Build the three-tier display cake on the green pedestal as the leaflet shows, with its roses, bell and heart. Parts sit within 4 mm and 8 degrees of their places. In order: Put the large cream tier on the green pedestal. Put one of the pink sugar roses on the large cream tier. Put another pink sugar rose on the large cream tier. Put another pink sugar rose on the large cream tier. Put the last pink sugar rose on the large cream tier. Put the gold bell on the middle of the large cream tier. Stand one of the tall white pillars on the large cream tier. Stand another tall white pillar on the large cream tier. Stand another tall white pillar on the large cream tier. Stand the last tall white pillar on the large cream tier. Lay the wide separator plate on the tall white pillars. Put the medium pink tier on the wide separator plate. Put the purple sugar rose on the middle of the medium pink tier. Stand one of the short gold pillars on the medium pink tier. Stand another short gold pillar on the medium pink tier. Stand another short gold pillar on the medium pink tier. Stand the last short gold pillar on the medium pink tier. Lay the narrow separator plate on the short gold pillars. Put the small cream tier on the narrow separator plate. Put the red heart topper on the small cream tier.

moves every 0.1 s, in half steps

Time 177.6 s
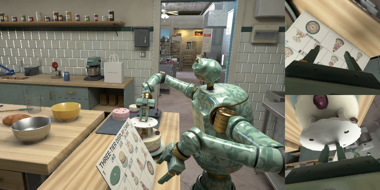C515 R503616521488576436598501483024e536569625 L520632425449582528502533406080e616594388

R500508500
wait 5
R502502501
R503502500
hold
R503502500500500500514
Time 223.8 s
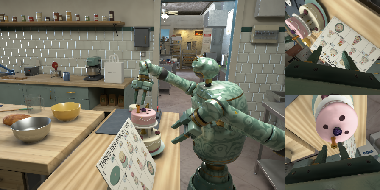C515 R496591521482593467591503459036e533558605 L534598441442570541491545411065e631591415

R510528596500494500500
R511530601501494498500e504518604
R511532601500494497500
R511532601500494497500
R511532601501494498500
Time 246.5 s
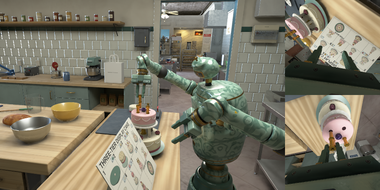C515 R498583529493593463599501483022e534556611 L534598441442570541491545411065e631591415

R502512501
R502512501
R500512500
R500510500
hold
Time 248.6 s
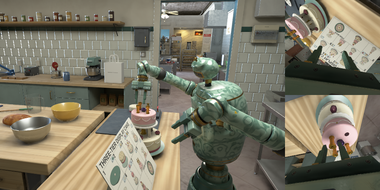C515 R498592529492593463599502483036e533560614 L534598441442570541491545411065e631592415

R502470504
R503488530
R507510562
R508524589
R510528603
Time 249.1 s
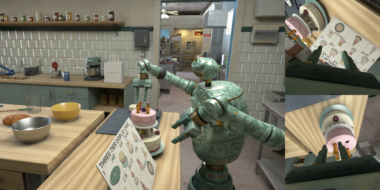C515 R499592544492592463599502483036e534561625 L534598441442570541490545411065e631592415

R512532607
R513532605500500497500
R512532607e535528592
R511532609
R511530609
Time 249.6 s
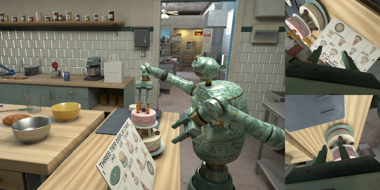C515 R502601573492592462598501483036e543569652 L534598441441570541490545411065e631591415

R512532607
R512532607
R512532607
R512532607
R511530609
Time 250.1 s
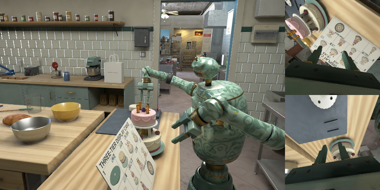C515 R505609602492592462599501483036e558579670 L534598441442570541490545411065e631591415

R511532609
R510530606
R510530606
R512530607
R512530607
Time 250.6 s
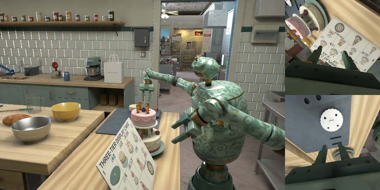C515 R507617628493592462599501483036e574586681 L534598441442570541491545411065e631591415

R510532606
R509532605
R510530606501500498503
R510530606
R510530606
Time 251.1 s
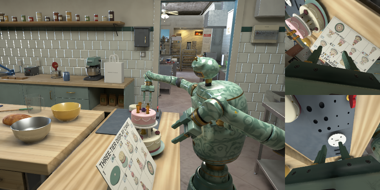C515 R510626659494592461599500483039e585589685 L534598441442570541491545411065e631591415

R510530606
R512530604
R509526595
R506522581
R504518560
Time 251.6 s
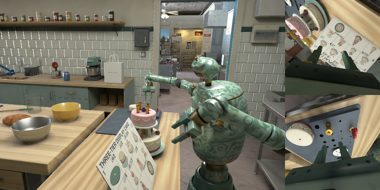C515 R512634685494592461599499483039e586591685 L534598441442570541491545411065e631591415

R502510538
R501506523
R501504513
hold
R500498503
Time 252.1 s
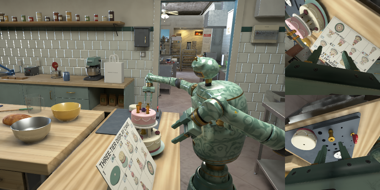C515 R513635689494592462599499483039e584591684 L534598441442570541491544411065e631591415

hold
R500498500500498500500
hold
R500500500500500500500
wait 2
R501514498
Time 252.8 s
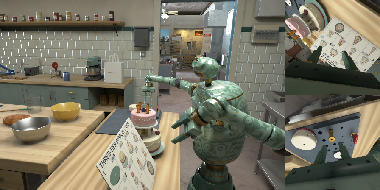C515 R512635689494592462599499484039e584591684 L534598441442570541491544411065e631591415

R501530498
R502534501
R500530503
R500524500
R500518500
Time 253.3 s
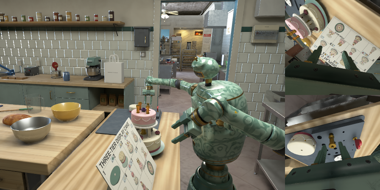C515 R512643689494592461599499484039e584593684 L534598441442570541491544411065e631591415

R502512501
R500508500
hold
hold
R502498501500500500461
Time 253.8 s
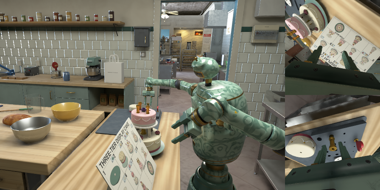C515 R512645689494592461599499484039e584594684 L534598441442570541491544411065e631591415

hold
hold
R501500498
hold
hold
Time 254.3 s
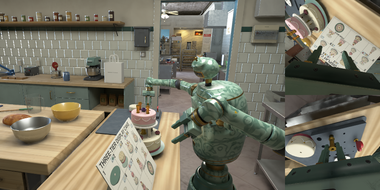C515 R513645689494592461599499484022e584593684 L534598441442570541491544411065e631591415

hold
R500490500
R500478500
R500466500
R502460494
R502462470
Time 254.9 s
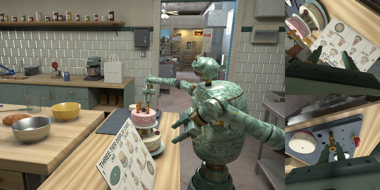C515 R513639689494592462599499484022e584592684 L534598441442570541491544411065e631591415

R500468441
R499468418500500500500
R500464404
R500462397
R500462397
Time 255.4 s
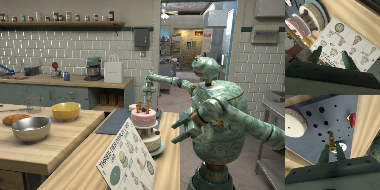C515 R513630667494593463599500483022e589591685 L534598441442570541491544411065e631591415

R498462396
R498460396
R500462397
R500460394e469486492
R498460396
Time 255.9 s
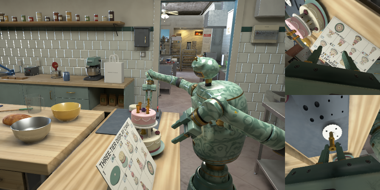C515 R512619640494593463599500483022e583589684 L534598441442570541491544411065e631591415

R500460397
R500462397
R500462397
R499462398
R499462398
